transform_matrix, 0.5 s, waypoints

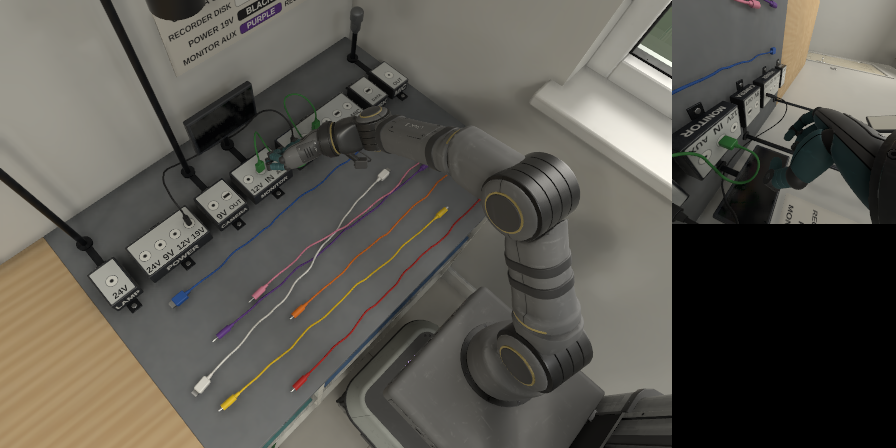R 636 34 949, 81 2 -58, 1 100 6, 18, tips 14 18 91, 14 60 92, 6 37 62. Base. Camera 213 326 1655, 29 -34 -90, -69 -72 5
matrix: -0.583 0.012 0.812 0.636 0.053 0.998 0.024 0.034 -0.811 0.057 -0.583 0.949; gripper: 0.018; thumb: 0.014 0.018 0.091; index: 0.014 0.060 0.092; middle: 0.006 0.037 0.062
base: 0.000 0.000 0.000

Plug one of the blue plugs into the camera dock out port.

matrix: -0.656 0.546 0.521 0.614 0.527 0.826 -0.201 -0.067 -0.540 0.143 -0.829 0.947; index: 0.013 0.060 0.092
